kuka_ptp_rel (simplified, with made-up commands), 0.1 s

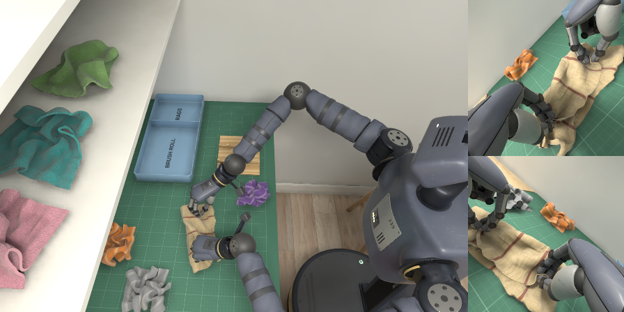R joints 100 38 -124 90 52 -17 65, 656 -132 800, 16 22 -96, 89 39 24, 0, tips 16 42 123, 23 55 125, 6 54 124, -10 42 58, -22 41 52. L joints 74 25 -84 93 37 -64 60, 626 17 802, 13 -4 -99, -95 27 -14, 0, tips 15 -42 123, 23 -55 124, 6 -54 124, -10 -42 57, -22 -41 52. Torso joints 568. Base. Camera 513 447 1840, 3 -63 -78, -100 -4 0

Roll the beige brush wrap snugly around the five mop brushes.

R: PTP_REL {A1 0.06, A2 -0.41, A3 -0.20, A4 -0.48, A5 0.45, A6 0.22, A7 -0.18}
R: GRIP(0.2)
L: PTP_REL {A1 -0.01, A2 -0.01, A3 0.02, A4 -0.20, A5 0.06, A6 0.14, A7 -0.14}
L: GRIP(0.5)
